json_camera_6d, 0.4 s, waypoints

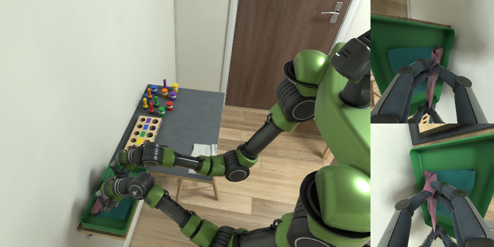R -286 215 1168, -45 58 68, 87 45 19, 0, tips 0 -5 146, 12 5 147, -12 4 147. L -312 310 1068, -45 58 68, -87 -45 -19, 0, tips 0 8 145, 12 -4 147, -12 -3 146. Base. Camera 1045, 0 -72 -69
{"right": {"position": [-0.286, 0.215, 1.168], "rotation": [0.190, -0.677, 0.711, 0.872, 0.449, 0.194], "gripper": 0.000, "thumb": [0.000, -0.005, 0.146], "index": [0.012, 0.005, 0.147], "middle": [-0.012, 0.004, 0.147]}, "left": {"position": [-0.312, 0.310, 1.068], "rotation": [-0.190, 0.678, -0.710, -0.873, -0.448, -0.194], "gripper": 0.000, "thumb": [0.000, 0.008, 0.145], "index": [0.012, -0.004, 0.147], "middle": [-0.012, -0.003, 0.146]}, "base": [0.000, 0.000, 0.000]}

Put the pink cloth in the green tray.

{"right": {"position": [-0.262, 0.236, 1.183], "rotation": [0.190, -0.677, 0.711, 0.885, 0.432, 0.174], "gripper": 0.000, "thumb": [0.000, 0.026, 0.125], "index": [0.012, -0.021, 0.132], "middle": [-0.012, -0.020, 0.133]}, "left": {"position": [-0.288, 0.331, 1.083], "rotation": [-0.190, 0.679, -0.710, -0.879, -0.440, -0.186], "gripper": 0.000, "thumb": [0.000, -0.022, 0.127], "index": [0.012, 0.022, 0.133], "middle": [-0.012, 0.018, 0.133]}, "base": [0.000, 0.000, 0.000]}
